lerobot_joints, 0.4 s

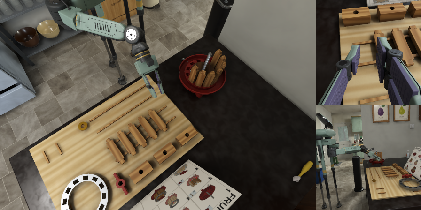R joints 80 95 -87 119 -129 54 59, 827 -167 902, 82 -8 -57, -9 -100 0, 25. Torso joints 588. Base. Camera 1126 -355 1551, -34 22 -91, 53 85 0
{"j1.pos": 79.9, "j2.pos": 94.9, "j3.pos": -87.3, "j4.pos": 118.6, "j5.pos": -129.5, "j6.pos": 53.9, "j7.pos": 59.3, "grip.pos": 21, "t1.pos": 588.1, "forward.pos": 0.0, "left.pos": 0.0, "turn_left.pos": 0.0}

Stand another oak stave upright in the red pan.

{"j1.pos": 89.6, "j2.pos": 84.0, "j3.pos": -96.7, "j4.pos": 113.3, "j5.pos": -138.3, "j6.pos": 27.1, "j7.pos": 44.9, "grip.pos": 21, "t1.pos": 589.1, "forward.pos": 0.1, "left.pos": -0.1, "turn_left.pos": 0.0}
